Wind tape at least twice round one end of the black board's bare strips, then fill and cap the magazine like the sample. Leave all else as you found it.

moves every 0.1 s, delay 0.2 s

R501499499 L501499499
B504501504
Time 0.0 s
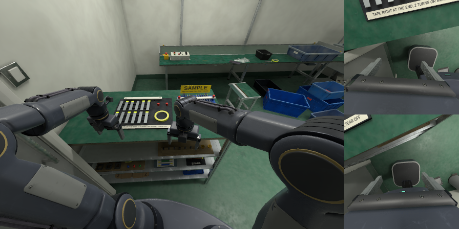C544 R511628329500600500597500476110e547537267 L425625340500600500597500476110e427536268

B515504514
B529509527
B543514540
B552518548
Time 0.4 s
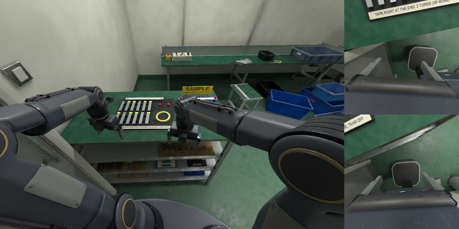C544 R511627329500600500597500476110e547537268 L425624341500600500597500476110e427536269

B557520554
B558520555
B555519552
B548516546
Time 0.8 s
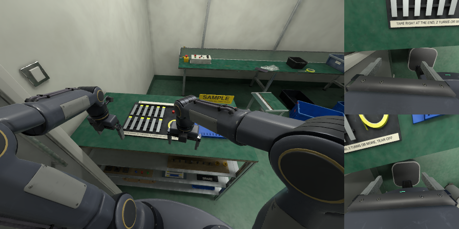C544 R511627329500600500597500476110e548537263 L425625340500600500597500476110e428536266

B537512536
B523507522
hold
R501499497
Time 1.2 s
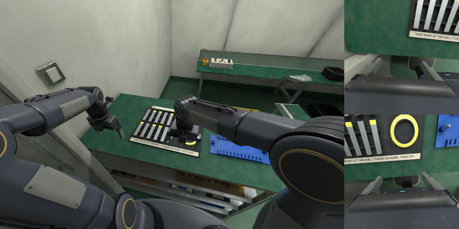C544 R511628328500600499597500476110e547537264 L425625340500600500597500476110e428536266

hold
hold
hold
hold
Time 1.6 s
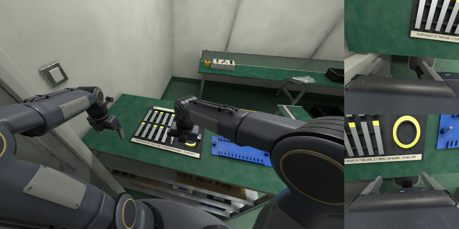C544 R511627329500600500597500476110e547537267 L425624340500600500597500476110e427536268

hold
R505504502500510500460 L507503509502500500460
R510509507500523500460 L514507521503500499460
R517515513500536500460 L522512536505501498460
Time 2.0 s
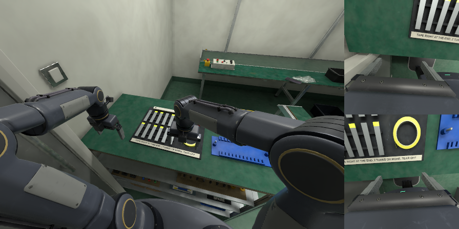C544 R511628329500600500597500475110e547537267 L425625341500600500597500476110e427536268

R520518516501545500460 L527515545507501498500
R523520517501551500460 L531517551509501498460
R523521517500552500462 L532518553509501498460
R522520516500550500500 L532517553509501498460
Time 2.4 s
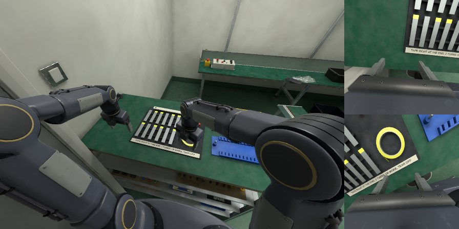C544 R517634335500600500570500428070e544538270 L435630357503600507597499475084e426538279

R521519516501548500500 L533518555509501498464
R516514512501537500500 L532517554510500498500
R512509508501526500500 L532517553510500498500
R507505504500515500500 L530516550509501498500
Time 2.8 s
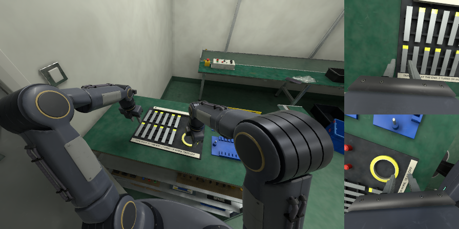C544 R525642341500600500515500401035e538542275 L446637376505598517597500474034e429544297

R504502501500508500500 L528514545508501498500
R502501500 L521510534506501498500
R501500499500501500500 L514506523505500499500
L507503512
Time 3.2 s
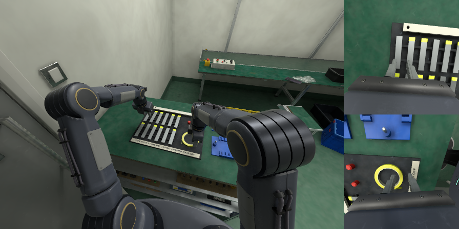C544 R528645344500600500487500401035e536543278 L459645399508595530596500473027e434552313

L505501506502500500500
L503500502
L502499501
hold
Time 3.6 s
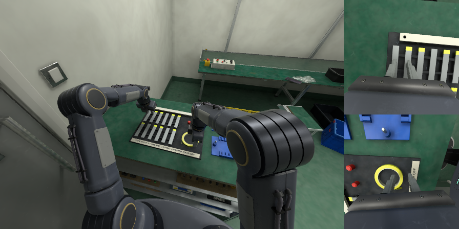C544 R528645344500600500487500401035e536543278 L462647404509594533596500473027e437555318

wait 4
R501499498 L501498498
hold
R501499498 L501498498
hold
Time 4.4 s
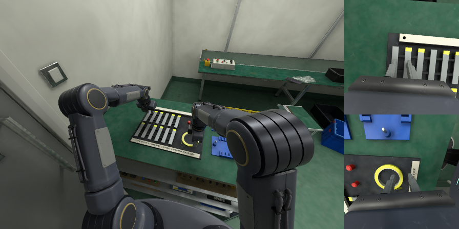C544 R528645344500600500487500401035e536543278 L462647404509594533596500473027e437556318

hold
R495499501
R489499503501499500500
R488500503 L500499499
R492500501
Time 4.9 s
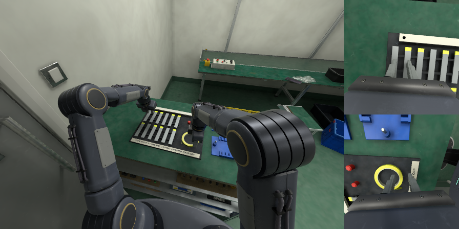C544 R528645344500600500487500401035e536543278 L462647404509594533596500473027e437555318

R497499500500499501500
R499499499
R500499499
hold
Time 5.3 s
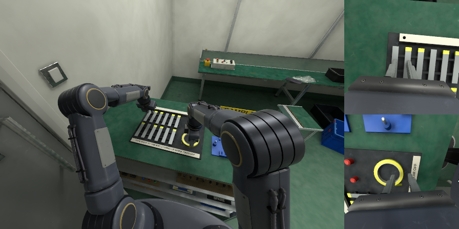C544 R524645345500600500488500401035e534544278 L462647404509594533596500473027e437555318

hold
hold
L509498496495500501500
L518497493489500503500
L528497491483500505500
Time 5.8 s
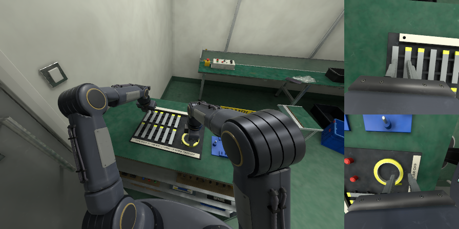C544 R524645345500600500489500401035e534544279 L462647404509594533596500473027e437555318

L530499489481500506500
L526500491484500505500
L517500493489500503500
L509499495493500502500
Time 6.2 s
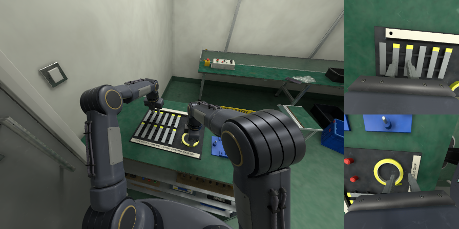C544 R524645345500600500489500401035e534544279 L473646401503600510596500473027e445560324

L506499496496500501500
L503499498
L502499499
L501499499500500500500
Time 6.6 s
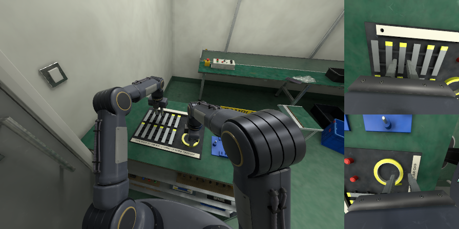C544 R524645345500600500489500401035e534544278 L477646399500600500596500473027e451564328

hold
hold
R500507500
R499515500
R499520500500501499500
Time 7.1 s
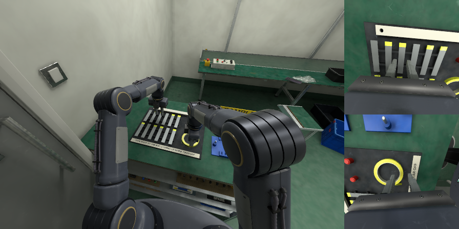C544 R524645345500600500489500401035e534544278 L477646399500600500596500473027e451565328

R500519500
R500517499
R501514499500500500465
R501508499
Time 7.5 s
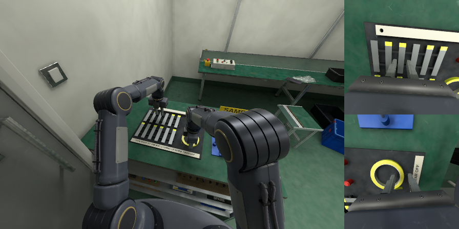C544 R523652345500600500488500401035e532547282 L477646399500600500596500473027e451565328

hold
hold
hold
hold
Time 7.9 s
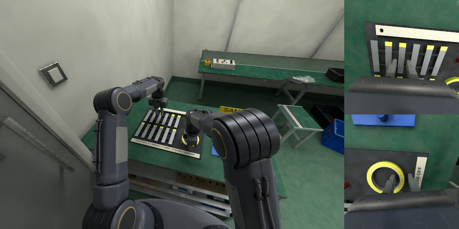C544 R524656345501600500488500401030e531548284 L477646399500600500596500473027e451565328

R500497499
R500487499
R501474498500499501500
R503461497501493502500
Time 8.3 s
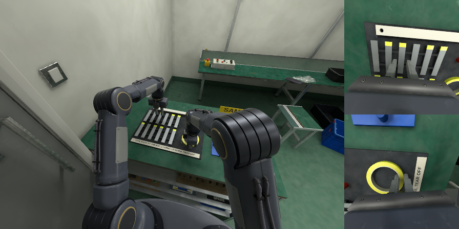C544 R524656345501600500488500401012e531548284 L477646399500600500596500473027e451565328

R506454495501485505500 L499499499501500500500
R511462490501472509500 L490500502505500499500
R517474486502460512500 L478501505511500497500
R519484484505454514500 L466501508516500495500
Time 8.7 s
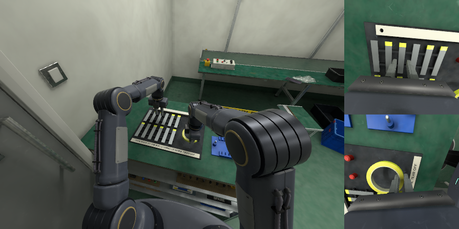C544 R524642344497600501498500400012e537543277 L477646399500600501596500473027e451564328

R519486484507451515500 L460500509519500494500
R519487484510452515500 L467500507516500496500
R520487484512452516500 L476500505512500497500
R520487484515453516500 L488499503507500498500
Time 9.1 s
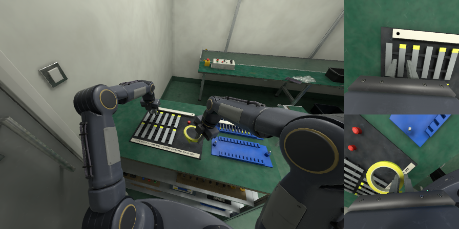C544 R531633339478598499555511417012e558538272 L465647403506598520596500473027e440558322

R519487484517454516500 L494499501504500499500
R519486484521454516500 L497499500
R519487484522457516500e521502487 L498499499501500500500
R520486484525458517500
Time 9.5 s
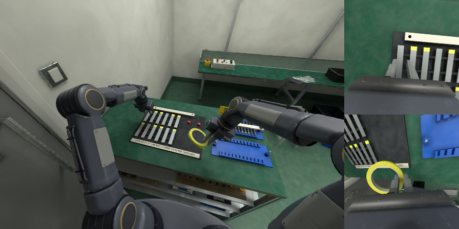C544 R538629334460592497586536465012e574539265 L458647405509594532596500473027e435556318

R519486484526460517500
R519486484529461516500
R519486484531462517500
R520485484534463517500
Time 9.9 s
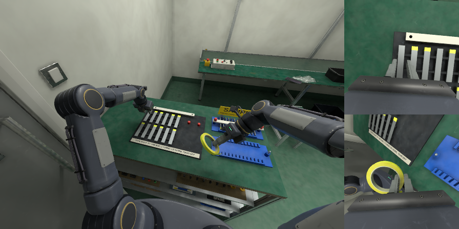C544 R547623327440579495572557540012e582540259 L457647405509594533596500473027e434556318

R520486484535466517500
R520485484537468518500
R520485484538469518500
R520485484540472518500
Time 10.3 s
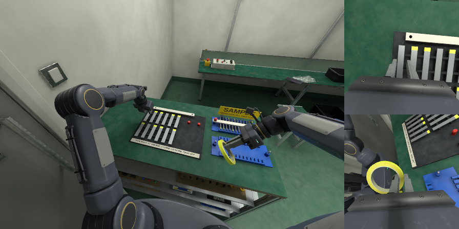C544 R555617320425565494526538589012e588541255 L457647405509594533596500473027e434556318

R520485484541474518500
R520485484542476518500
R519486485541479517500
R514489489531486513500
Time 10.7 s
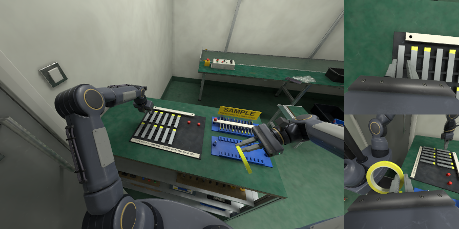C544 R563612315414550493488492599012e594544253 L457647405509594533596500473027e434556318

R509493493520492508500
R504496495512496505500
R503497496510496505500e517510491
R504497495510496505500e528517483
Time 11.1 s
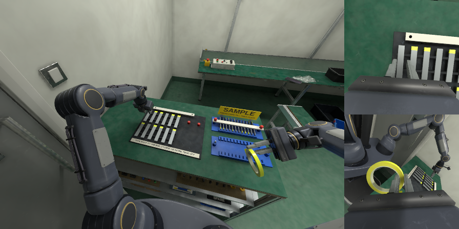C544 R570607310406534492472440575012e598546253 L457647405509594533596500473027e434556318

R506496495511497505500e532522479
R505495495511497504500e529523480
R504495496511497504500e528525482
R506494495514496506500e533533480
